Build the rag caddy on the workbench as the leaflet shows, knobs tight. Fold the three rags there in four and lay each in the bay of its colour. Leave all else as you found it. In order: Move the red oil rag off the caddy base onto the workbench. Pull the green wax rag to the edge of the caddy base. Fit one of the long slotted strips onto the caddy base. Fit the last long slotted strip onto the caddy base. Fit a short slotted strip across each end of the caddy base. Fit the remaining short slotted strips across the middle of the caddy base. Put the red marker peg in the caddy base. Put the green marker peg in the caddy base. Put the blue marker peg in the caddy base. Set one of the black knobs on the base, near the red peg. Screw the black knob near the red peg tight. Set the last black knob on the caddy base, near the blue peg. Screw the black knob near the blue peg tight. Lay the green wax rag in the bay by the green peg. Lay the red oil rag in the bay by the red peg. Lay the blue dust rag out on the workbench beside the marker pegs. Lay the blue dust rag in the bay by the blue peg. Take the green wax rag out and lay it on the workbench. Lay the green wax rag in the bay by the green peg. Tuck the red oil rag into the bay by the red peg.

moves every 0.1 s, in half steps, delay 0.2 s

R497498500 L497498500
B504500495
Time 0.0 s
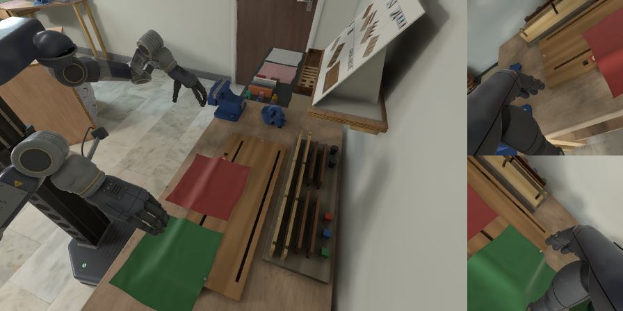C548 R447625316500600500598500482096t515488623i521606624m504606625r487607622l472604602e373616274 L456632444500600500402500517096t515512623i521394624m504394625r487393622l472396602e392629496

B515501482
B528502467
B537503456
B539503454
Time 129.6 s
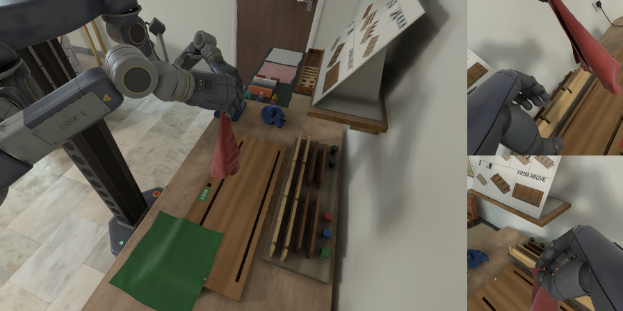C548 R495579369515581557598482500000t514543623i521557625m504558625r487552622l473554609e402568293 L495617428525587457457550575055t515489624i521418625m504418625r487417621l472415609e422641487

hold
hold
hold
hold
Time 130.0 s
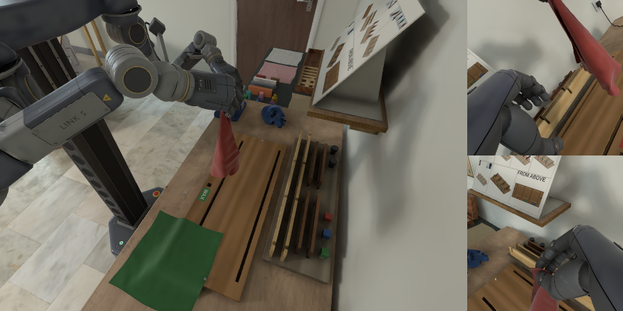C548 R495579369515581557598482500000t514543623i521557625m504558625r487552622l473554609e402568293 L495617428525587457457550575055t515489624i521418625m504418625r487417621l472415609e422641487

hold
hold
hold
R497498500500498500500
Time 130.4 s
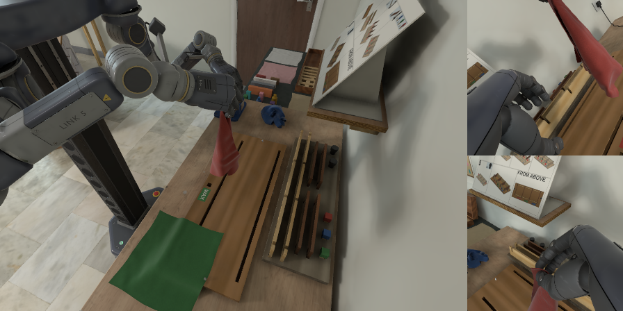C548 R495579369515581557598482500000t514543623i521557625m504558625r487552622l473554609e402568293 L495617428525587457457550575055t515489624i521418625m504418625r487417621l472415609e422641487

R499498501499492499500 L500498497499498504500
R499498501497486497500 L502498491496496510500r500501500
R499498501496480499500 L506500487495496514500
R500496500494474498500 L509500484493496517500t500499500l500501500
R500496503494472495500 L510498485493494520500
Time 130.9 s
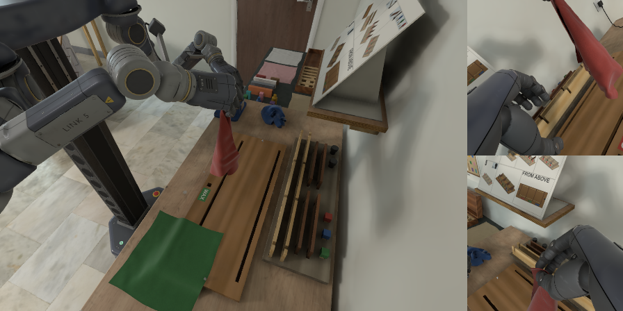C548 R495579369511581557598481507000t515543623i521557625m504558625r487552622l473554609e404571294 L495617427521587455453549573055t515489624i521418625m504418625r487417621l472415609e425640488

R500496503494472495500 L510498485493494520500i500501500
R499496501494472498500e523508513 L509498484491494519500m500501500
R499496501494472498500 L507498483491494519500m500500501
R499496501494472495500 L509500484494494519500m500501500
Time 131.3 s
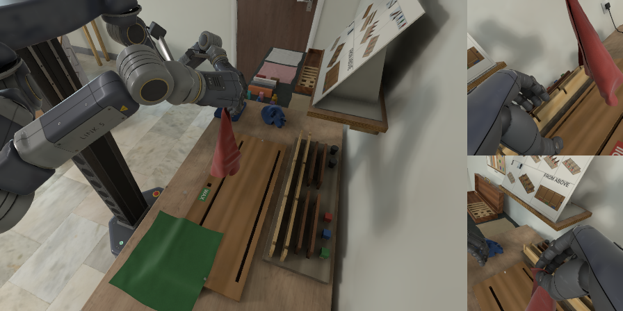C548 R495579369502584555594479529000t515543623i521557625m504558625r487552622l473554609e409574296 L498617423509587451443545569054t515488624i521419625m504418625r487418621l472416610e429638489

R499496501494472495500 L509500484494494519500r500501500
R499496501494472498500 L509498484491492519500
R499496501494472498500 L507498483491494519500t500499500l500501500
R500496503494472495500 L508500485493494520500
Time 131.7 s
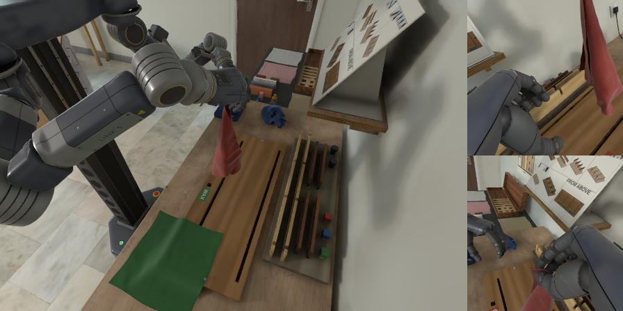C548 R495578369493586550585479549000t515543623i521557625m504558625r487552622l473554609e415575300 L500617419499585447433539564053t515488624i521419625m504419625r487418621l472416610e433637489

R500496503493472496500e528486522 L508500485493494520500r500501500
R497494503493472496500 L509500484493494517500i500501500m500501500
R497496503493472496500 L509500484493494517500m500500501
R499496501496472496500 L509500484491494519500t501495500i500503500m500501500
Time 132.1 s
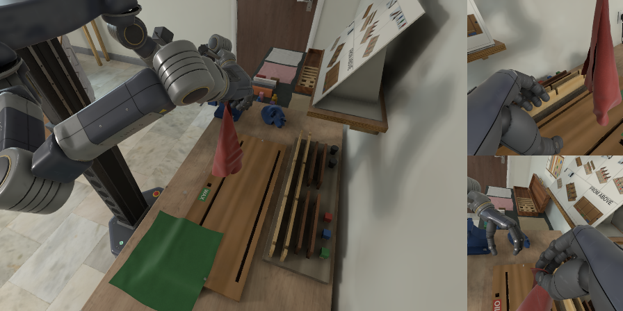C548 R495578369485589544571479567000t515543623i521557625m504558625r487552622l473554609e422573305 L502617415489580442425532558053t515487624i521419625m504419625r487419621l472417610e437635489

R499496501496472496500 L509498484493494520500t500499500i500501500l500501500
R497496503493470496500 L507500483494494519500
R497496503493472496500 L506500484493494517500
R497496503494478498500 L505500488494494513500
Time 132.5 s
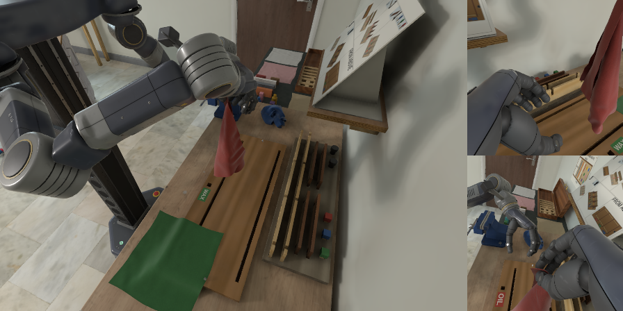C548 R495577369480591537557480580000t515543623i521557625m504558625r487552622l473554609e426571309 L504617412481575437419525554049t515485624i521421625m504420625r487419621l472418610e439634488

R497496500497486497500 L502498491496496510500
R497498500499494499500 L500498494
hold
L497498500500500500500
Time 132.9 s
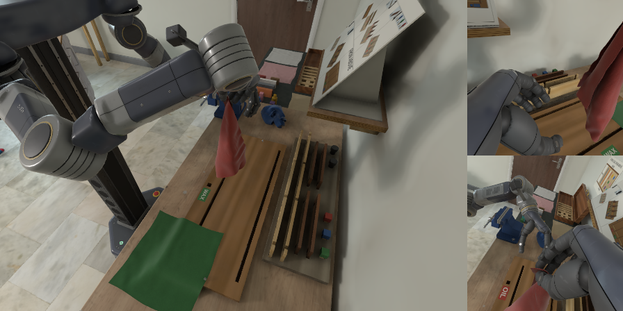C548 R495577369476593529542482589000t515543623i521557625m504558625r487552622l473554609e432568316 L505617409475570433415517549050t515486624i521421625m504420625r487419621l472418610e442633487

R497498500500500500500
hold
hold
hold
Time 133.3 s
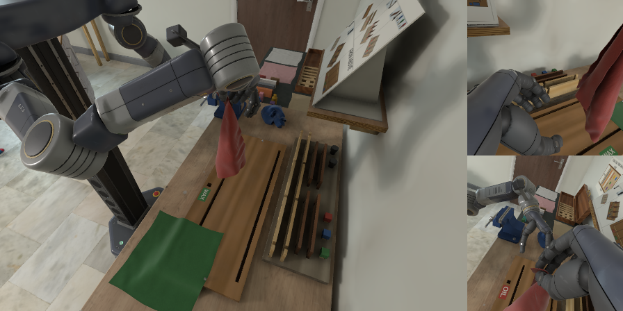C548 R495577369476593529542483589000t515543623i521557625m504558625r487552622l473554609e432568316 L505617409475570433415517549050t515486624i521421625m504420625r487419621l472418610e442633487

hold
hold
hold
hold
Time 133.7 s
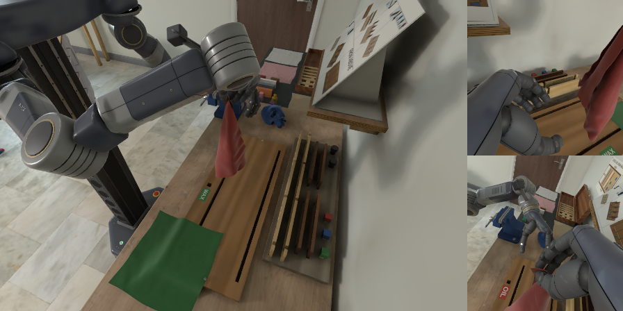C548 R495577369476593529541483589000t515543623i521557625m504558625r487552622l473554609e432567316 L505617409475570433415517549050t515486624i521421625m504420625r487419621l472418610e442633487

hold
hold
hold
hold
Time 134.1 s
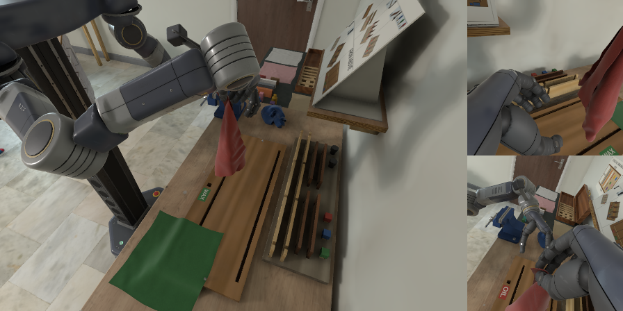C548 R495577369476593529541483589000t515543623i521557625m504558625r487552622l473554609e432567316 L505617409475570433415517549050t515486624i521421625m504420625r487419621l472418610e442633487

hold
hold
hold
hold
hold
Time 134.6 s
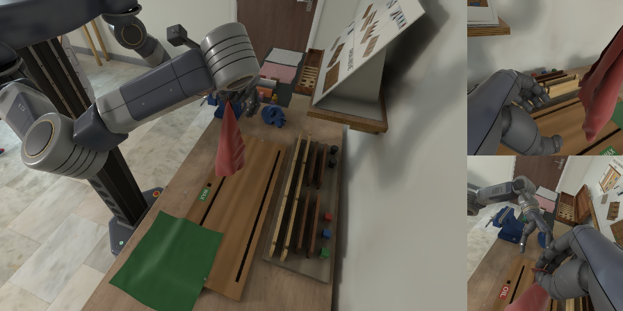C548 R495577369476593529542483589000t515543623i521557625m504558625r487552622l473554609e432567316 L505617409475570433415517549050t515486624i521421625m504420625r487419621l472418610e442633487

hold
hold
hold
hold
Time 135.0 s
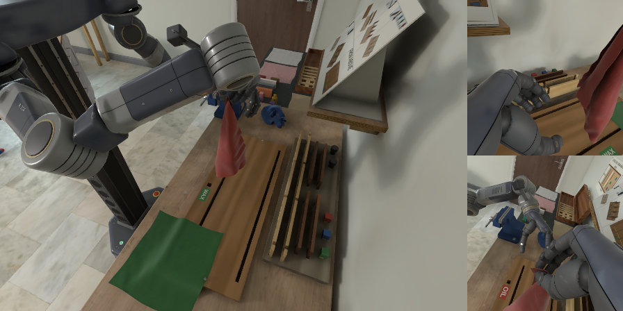C548 R495577369476593529542483589000t515543623i521557625m504558625r487552622l473554609e432567316 L505617409475570433415517549050t515486624i521421625m504420625r487419621l472418610e442633487

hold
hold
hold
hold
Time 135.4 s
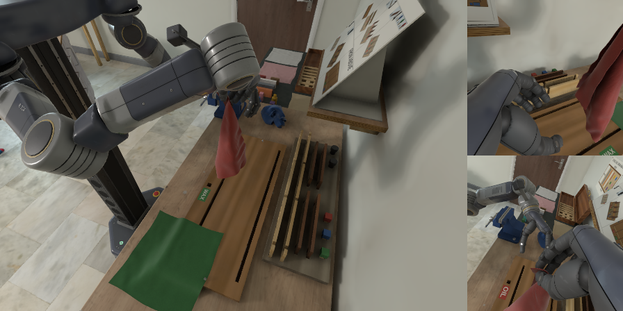C548 R495577369476593529542483589000t515543623i521557625m504558625r487552622l473554609e432567316 L505617409475570433415517549050t515486624i521421625m504420625r487419621l472418610e442633487

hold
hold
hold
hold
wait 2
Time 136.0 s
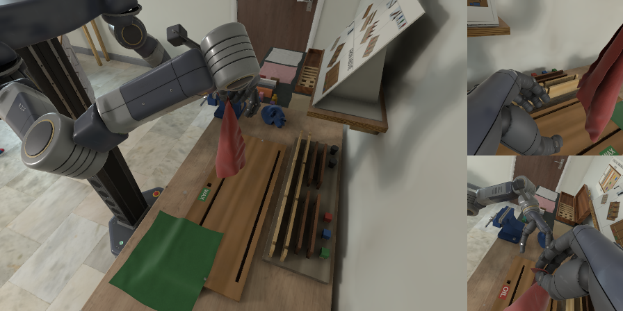C548 R495577369476593529542483589000t515543623i521557625m504558625r487552622l473554609e432567316 L505617409475570433415517549050t515486624i521421625m504420625r487419621l472418610e442633487

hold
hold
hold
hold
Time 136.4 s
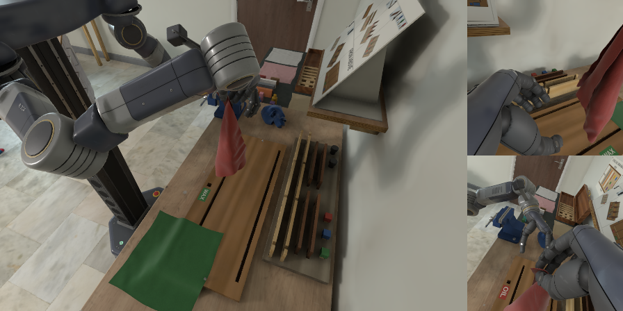C548 R495577369476593529542483589000t515543623i521557625m504558625r487552622l473554609e432567316 L505617409475570433415517549050t515486624i521421625m504420625r487419621l472418610e442633487

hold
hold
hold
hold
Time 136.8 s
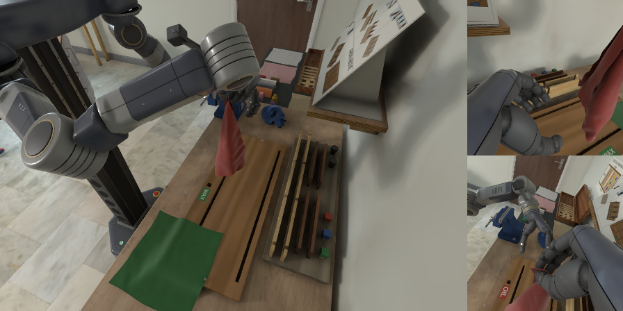C548 R495577369476593529542483589000t515543623i521557625m504558625r487552622l473554609e432567316 L505617409475570433415517549050t515486624i521421625m504420625r487419621l472418610e442633487

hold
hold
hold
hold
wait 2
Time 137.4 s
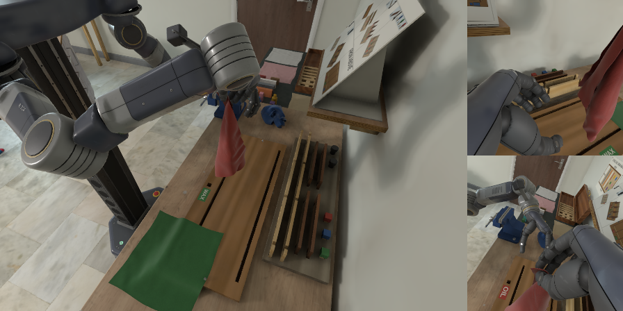C548 R495577369476593529542483589000t515543623i521557625m504558625r487552622l473554609e432567316 L505617409475570433415517549050t515486624i521421625m504420625r487419621l472418610e442633487

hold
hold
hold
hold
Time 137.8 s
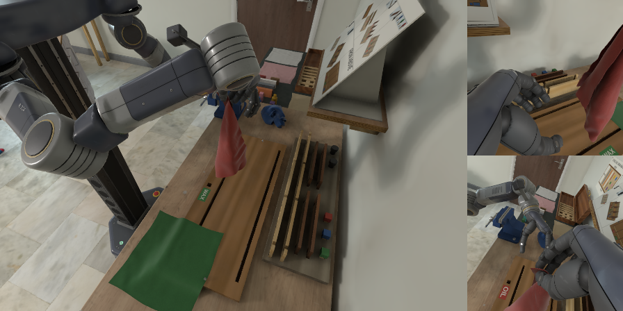C548 R495577369476593529542483589000t515543623i521557625m504558625r487552622l473554609e432567316 L505617409475570433415517549050t515486624i521421625m504420625r487419621l472418610e442633487

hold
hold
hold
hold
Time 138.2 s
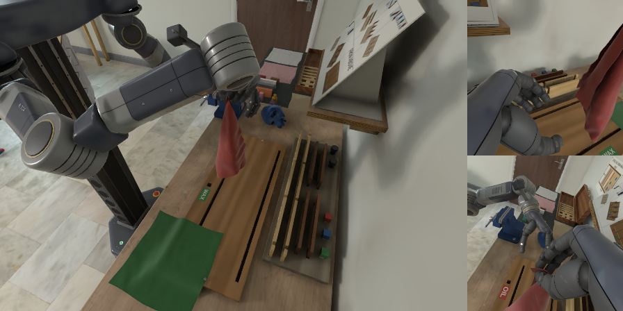C548 R495577369476593529542483589000t515543623i521557625m504558625r487552622l473554609e432567316 L505617409475570433415517549050t515486624i521421625m504420625r487419621l472418610e442633487

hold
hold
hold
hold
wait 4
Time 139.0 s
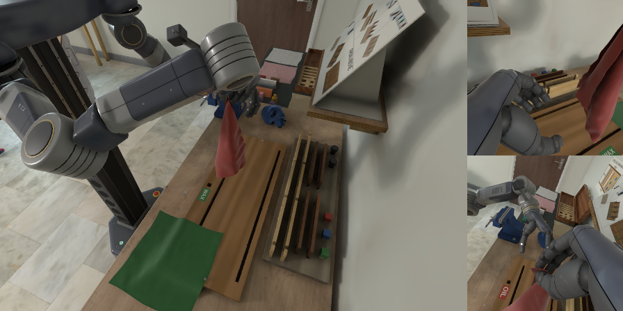C548 R495577369476593529542483589000t515543623i521557625m504558625r487552622l473554609e432567316 L505617409475570433415517549050t515486624i521421625m504420625r487419621l472418610e442633487

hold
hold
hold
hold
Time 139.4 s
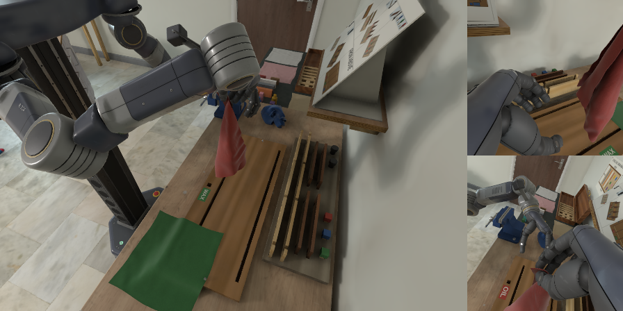C548 R495577369476593529542483589000t515543623i521557625m504558625r487552622l473554609e432567316 L505617409475570433415517549050t515486624i521421625m504420625r487419621l472418610e442633487

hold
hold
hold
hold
